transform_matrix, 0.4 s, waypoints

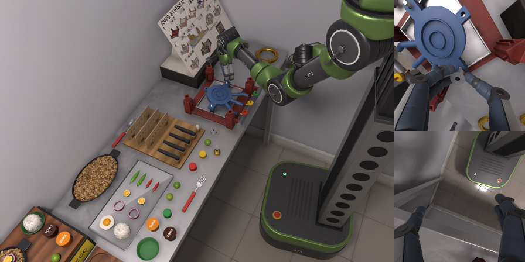R 215 -282 867, 1 0 -100, -35 94 -1, 126, tips 0 -74 145, 12 73 147, -12 73 146. L 504 -169 954, -9 12 -99, 57 -81 -15, 17, tips 0 17 145, 12 -16 146, -12 -18 146. Base. Camera 212 880 2011, 25 -54 -80, -95 -30 -9
right matrix: -0.938 -0.347 0.014 0.215 -0.347 0.938 -0.001 -0.282 -0.013 -0.005 -1.000 0.867; gripper: 0.126; thumb: 0.000 -0.074 0.145; index: 0.012 0.073 0.147; middle: -0.012 0.073 0.146
left matrix: 0.815 0.573 -0.090 0.504 0.580 -0.806 0.119 -0.169 -0.004 -0.149 -0.989 0.954; gripper: 0.017; thumb: 0.000 0.017 0.145; index: 0.012 -0.016 0.146; middle: -0.012 -0.018 0.146
base: 0.000 0.000 0.000

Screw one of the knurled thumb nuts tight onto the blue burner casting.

right matrix: -0.938 -0.347 0.015 0.215 -0.347 0.938 -0.001 -0.282 -0.014 -0.006 -1.000 0.868; index: 0.012 0.074 0.147; middle: -0.012 0.074 0.146
left matrix: 0.820 0.567 -0.083 0.506 0.573 -0.813 0.103 -0.169 -0.009 -0.132 -0.991 0.950; gripper: 0.002; thumb: 0.000 0.003 0.139; index: 0.012 -0.006 0.142; middle: -0.012 -0.002 0.140
base: 0.000 0.001 0.000
